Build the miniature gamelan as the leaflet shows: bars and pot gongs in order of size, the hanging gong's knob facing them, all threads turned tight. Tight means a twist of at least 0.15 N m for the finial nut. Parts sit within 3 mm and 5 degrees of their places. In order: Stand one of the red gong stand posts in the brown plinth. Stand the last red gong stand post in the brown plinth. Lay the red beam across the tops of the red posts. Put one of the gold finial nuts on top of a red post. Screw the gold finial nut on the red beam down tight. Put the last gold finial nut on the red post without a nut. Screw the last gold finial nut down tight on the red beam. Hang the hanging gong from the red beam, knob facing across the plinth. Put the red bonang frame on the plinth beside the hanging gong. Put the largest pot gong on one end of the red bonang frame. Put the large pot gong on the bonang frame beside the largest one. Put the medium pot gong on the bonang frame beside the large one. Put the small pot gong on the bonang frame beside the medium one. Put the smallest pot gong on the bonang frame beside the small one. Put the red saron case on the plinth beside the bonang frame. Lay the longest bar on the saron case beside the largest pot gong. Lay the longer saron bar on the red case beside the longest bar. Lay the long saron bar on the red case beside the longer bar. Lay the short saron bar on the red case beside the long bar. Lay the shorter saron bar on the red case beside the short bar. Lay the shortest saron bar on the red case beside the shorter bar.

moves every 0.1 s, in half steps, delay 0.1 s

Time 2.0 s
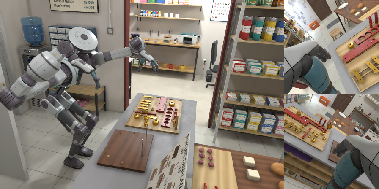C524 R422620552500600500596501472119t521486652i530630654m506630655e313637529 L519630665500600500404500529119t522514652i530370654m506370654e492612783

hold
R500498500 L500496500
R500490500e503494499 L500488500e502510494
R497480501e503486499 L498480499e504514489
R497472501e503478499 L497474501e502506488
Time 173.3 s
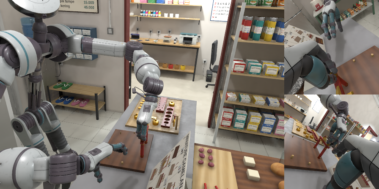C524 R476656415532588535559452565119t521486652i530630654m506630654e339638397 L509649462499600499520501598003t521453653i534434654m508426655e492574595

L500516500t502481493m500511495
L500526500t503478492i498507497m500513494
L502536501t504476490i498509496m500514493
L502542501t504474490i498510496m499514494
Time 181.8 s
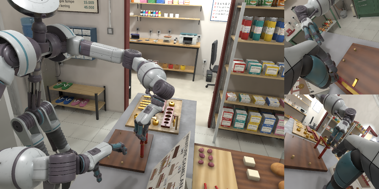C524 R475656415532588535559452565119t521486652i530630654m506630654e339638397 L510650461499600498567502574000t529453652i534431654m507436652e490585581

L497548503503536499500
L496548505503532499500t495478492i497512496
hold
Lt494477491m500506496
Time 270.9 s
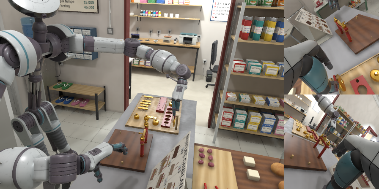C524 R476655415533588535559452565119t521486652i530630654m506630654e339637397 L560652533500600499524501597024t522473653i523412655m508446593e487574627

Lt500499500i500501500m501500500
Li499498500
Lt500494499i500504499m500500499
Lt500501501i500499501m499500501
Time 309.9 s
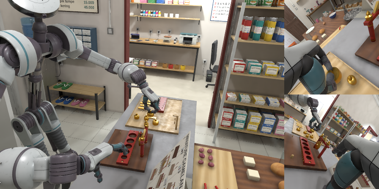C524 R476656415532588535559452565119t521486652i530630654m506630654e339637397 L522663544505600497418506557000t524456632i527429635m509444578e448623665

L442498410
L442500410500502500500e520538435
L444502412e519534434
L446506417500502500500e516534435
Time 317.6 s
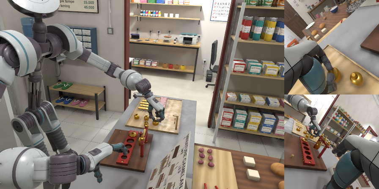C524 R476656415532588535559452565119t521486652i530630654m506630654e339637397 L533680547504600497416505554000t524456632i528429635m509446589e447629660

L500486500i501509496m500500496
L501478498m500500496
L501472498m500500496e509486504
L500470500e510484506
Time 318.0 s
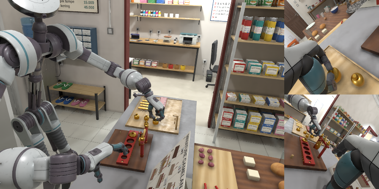C524 R476656415532588535559452565119t521486652i530630654m506630654e339637397 L533677547504600497416505554000t524456632i527429635m509446585e448628660

L500474500m500500496
L499486502
hold
Lm500499498
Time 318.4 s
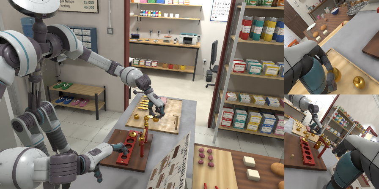C524 R476656415532588535559452565119t521486652i530630654m506630654e339637397 L533672547504600497416505554000t524456632i527429635m509446580e449625661

hold
L501496498
L498480495
L493460491500502500500
L482444474500506500500
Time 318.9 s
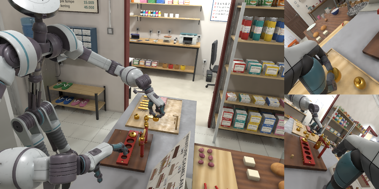C524 R476656415532588535559452565119t521486652i530630654m506630654e339638397 L533670546504600497416505554000t524456632i527429635m509445578e450625661

L470438456500512500500
L455444434500516500500
L445454419500518500500
L440470411502518501500e529508451
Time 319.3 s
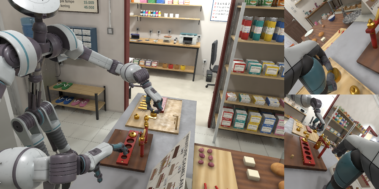C524 R476656415532588535559452565119t521486652i530630654m506630654e339638397 L525657535505600496421506562000t524456632i527429635m509445578e455624655

L438476410500518500500e529510447
L438482410499518502500e527516442
L436490409499518502500e526520437
L437494407500516500500e523520434
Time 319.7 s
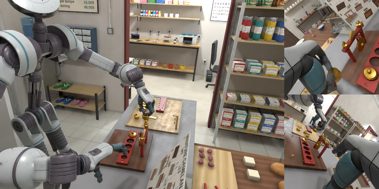C524 R476656415532588535559452565119t521486652i530630654m506630654e339637397 L511653516504600496430505572000t524456632i527429635m509445578e461627643

L438506410500516500500
L443524418500516500500
L451540432499516502500
L465552452497514501500
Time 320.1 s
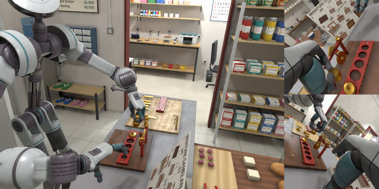C524 R476656415532588535559452565119t521486652i530630654m506630654e339637397 L500654499504600496438505579000t524456632i527429635m509445578e463631632

L478556468498512499500
L489556483
L495546492
L496536499
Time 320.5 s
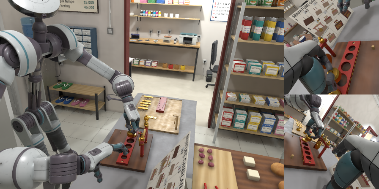C524 R476656415532588535559452565119t521486652i530630654m506630654e339637397 L494666491503600495445506583000t524456632i527429635m509445578e461637627

L498526499
L500514500
hold
hold
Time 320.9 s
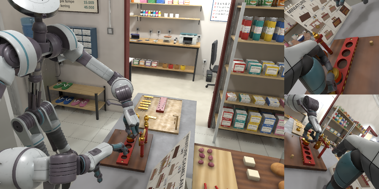C524 R476656415532588535559452565119t521486652i530630654m506630654e339637397 L494672491503600495445506583000t524456632i527429635m509445578e459640627

L499502502501500498500
L499506502499500497500
L500508500499500497500
L502506501
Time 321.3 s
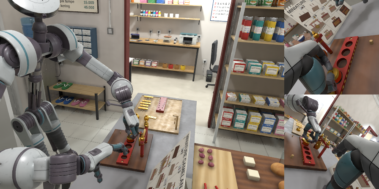C524 R476656415532588535559452565119t521486652i530630654m506630654e339637397 L494673491504600495445507583000t524456632i527429635m509445578e458640627

L500506500e503496503
L500508500
L500512500
L500516500
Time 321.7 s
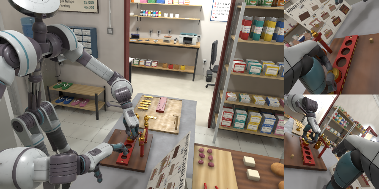C524 R476656415532588535559452565119t521486652i530630654m506630654e339637397 L494675491505600495445507583000t524456632i527429635m509445578e458640628

L500512500
L500506500
hold
hold
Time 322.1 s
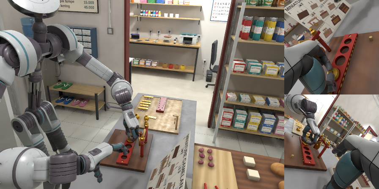C524 R476656415532588535559452565119t521486652i530630654m506630654e339637397 L494677491505600495445507583000t524456632i527429635m509445578e457641628

hold
Lt501495498i501505498
Lt500501500i500501500
Li500499500
hold
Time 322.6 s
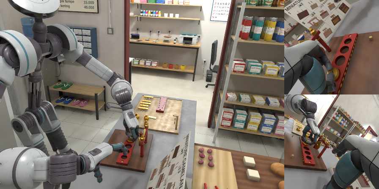C524 R476656415532588535559452565119t521486652i530630654m506630654e339637397 L494677491505600495445507583001t524458633i527429635m509445578e457641628

Lt500501500i500499500
Li500499500
Lt500502500
Li500499500
L500492500i500499499
L500474500
L501464515500498500500t500499500i499499500m500501503
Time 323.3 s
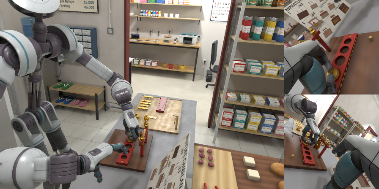C524 R476656415532588535559452565119t521486652i530630654m506630654e339638397 L494676491505600495445507583004t524460633i527426635m509445578e457641628

L503466542500494500500m500500507
L506474569500488500500i500499501m500501510
L510486592501484503500m500501509
L508496602501484503500m500500507
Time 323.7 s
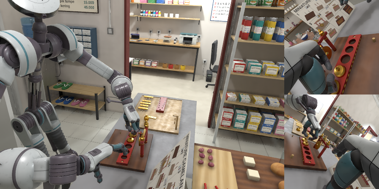C524 R476656415532588536559452565119t521486652i530630654m506630654e339638397 L495669499505600495441507581003t524459633i527425635m509445585e457638635

L510498602500482500500t500500501e468472589
L509500600500482500500
L509502600501482503500m500500501
L508504602501482503500
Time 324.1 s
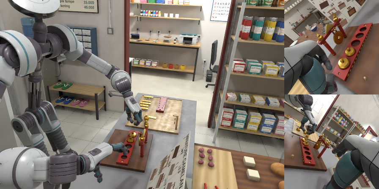C524 R476656415532588536559452565119t521486652i530630654m506630654e339638397 L497669521505600495431507572003t524459633i527425635m509446592e450633654

L510502602502484501500
L508504602502484501500
L509506600499482502500
L507508593499484502500e459446568
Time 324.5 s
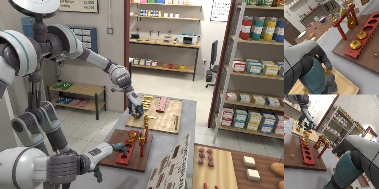C524 R476656415533588536559452565119t521486652i530630654m506630654e339638397 L499669543505600497422506563003t524459633i527425635m509446592e440624671

L508510585502486501500e465448557
L507516567502488501500e471462542
L504522545500492500500
L504518523500496500500
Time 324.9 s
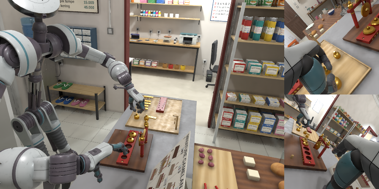C524 R476656415533588535559452565119t521486652i530630654m506630654e339638397 L500672561504600497416505554003t524459634i527425635m509446592e432614684

hold
L500502500
hold
hold
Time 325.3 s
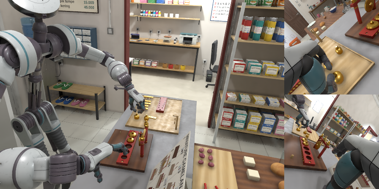C524 R476656415532588535559452565119t521486652i530630654m506630654e339638397 L501674564504600497415505552003t524459634i527425635m509446592e430613686

L500514500
L503528499
L503530499
L500520500
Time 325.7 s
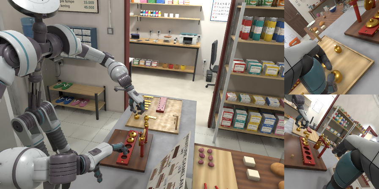C524 R476656415532588535559452565119t521486652i530630654m506630654e339638397 L501677564504600497415505553003t524459634i527425635m509446592e430615685

L499510502
L500504500
hold
Lt500501500
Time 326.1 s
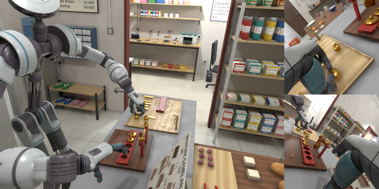C524 R476656415532588535559452565119t521486652i530630654m506630654e339638397 L501679564504600497415505553003t524459633i527425635m509446592e429616685

Li500502500
Li500505500
hold
Li500505500
Lt500497499i500501499
Lt501493498i501504498m500500497
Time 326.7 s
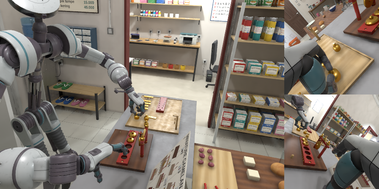C524 R476656415532588535559452565119t521486652i530630654m506630654e339638397 L501679564504600497415505552002t524459633i527429635m509446592e429616685

Lt502489496i502507496m500501496
Li502508496
L500500500t501490497i501509496m500500496
L500496500m500500496
L500488500m500500496
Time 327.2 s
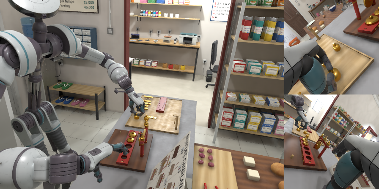C524 R476656415532588535559452565119t521486652i530630654m506630654e339638397 L501680564504600497415505552000t524456632i528429635m509447588e429616685

L500478500t502491496m500500496
L500472500
L500472500m500500496
L500476500
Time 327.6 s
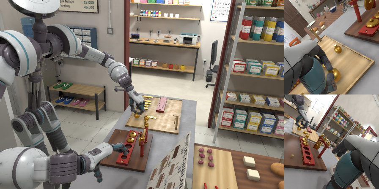C524 R476656415532588535559452565119t521486652i530630654m506630654e339638397 L501676564504600497415505552000t523456633i527429635m509446583e430614685

L500484500
Lm500498498
hold
hold
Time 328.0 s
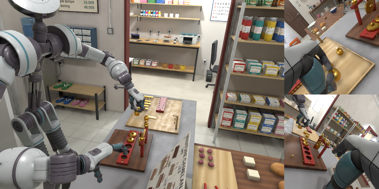C524 R476656415532588535559452565119t521486652i530630654m506630654e339638397 L501672564504600497415505553000t524456633i527429635m509446580e430613686

L499486487500502500500
L496474471
L495472445500504500500
L491480422500506500500
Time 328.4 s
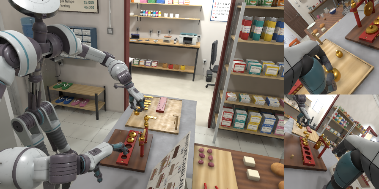C524 R476656415532588535559452565119t521486652i530630654m506630654e339638397 L501669561505600497416506553000t524456633i527429635m509444579e432614684

L490482402500508500500e549552427
L489482393500510500500e555552416
L488482391500510500500e554550409
L487486392500508500500e552550404
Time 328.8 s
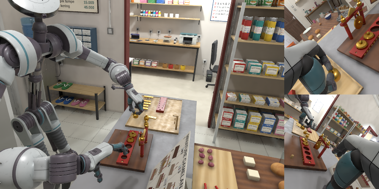C524 R476656415532588535559452565119t521486652i530630654m506630654e339637397 L499665542504600496419506558000t524456633i527429635m509444579e442625669

L489482393500508500500e549542401
L487484392500510500500e547536400
L488482391500510500500e543528399
L488484391500508500500e539522397
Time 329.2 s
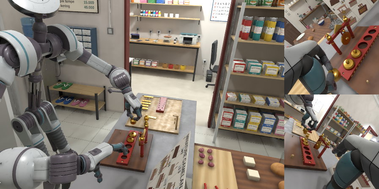C524 R476656415532588535559452565119t521486652i530630654m506630654e339637397 L496662518504600496423505563000t524456633i527429635m509444579e452634648

L488482391499508497500e537518397
L487484394498508499500e534514400
L488492401500508500500
L492500414500508500500
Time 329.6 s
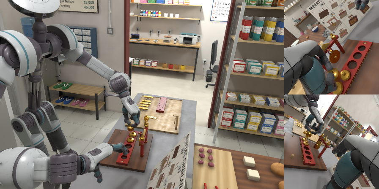C524 R476656415532588535559452565119t521486652i530630654m506630654e339638397 L493659495503600496427505568000t524456633i527429635m509444579e461638625

L493526435498508499500
L494546459498506499500
L496552481
L498546493498502499500
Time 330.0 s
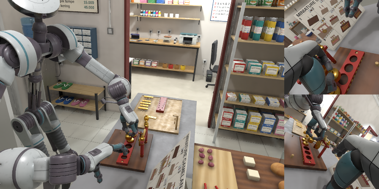C524 R476656415532588535559452565119t521486652i530630654m506630654e339637397 L492663480503600497431504572000t524456633i527429635m509444579e462641612

L500538500
L500526500
L500512500
L500504500
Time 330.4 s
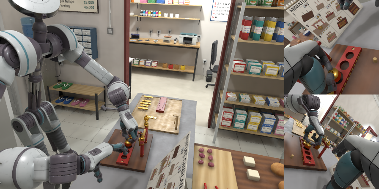C524 R476656415532588535559452565119t521486652i530630654m506630654e339637397 L492671479503600496431505573000t524456633i527429635m509444579e459644612

hold
hold
L500504500
L500508500
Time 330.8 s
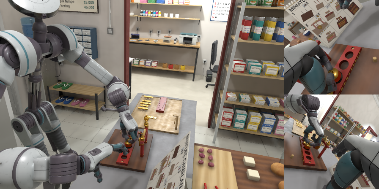C524 R476656415532588535559452565119t521486652i530630654m506630654e339638397 L492672479503600496431505573000t524456633i527429635m509444579e459645612

L500510500
L500506500
L500506500e501496503
L500508500
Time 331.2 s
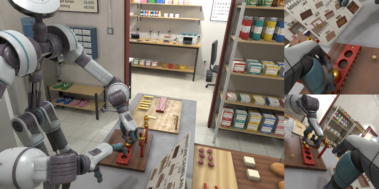C524 R476656415532588535559452565119t521486652i530630654m506630654e339638397 L492674479503600496431505573000t524456633i527429635m509444579e458645612

L502512501
L500516500
L500512500
hold
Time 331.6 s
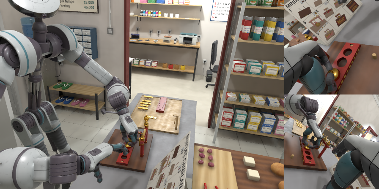C524 R476656415532588535559452565119t521486652i530630654m506630654e339637397 L492677479503600496431505573000t524456633i527429635m509444579e458645613

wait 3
L500502500t502493497i501507497
Lt501498499i501503499
Lt500501500i500499500
hold
Lt500501500
Lt500501500i500499500
Lt500502500i499498500
hold
L500498500t500502500i499498500
